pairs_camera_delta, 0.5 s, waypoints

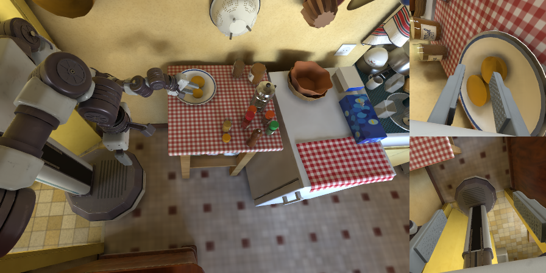R -221 20 647, -7 39 92, 7 92 -39, 104. L -48 -233 1109, 70 5 72, -65 48 60, 36. Camera 1856, 7 -39 -92

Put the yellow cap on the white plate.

R: position x=+0 y=+1 z=+0 rotation rx=+0.0 ry=+0.1 rz=+0.0 | L: position x=+82 y=+168 z=-66 rotation rx=+0.2 ry=+12.5 rz=+12.3
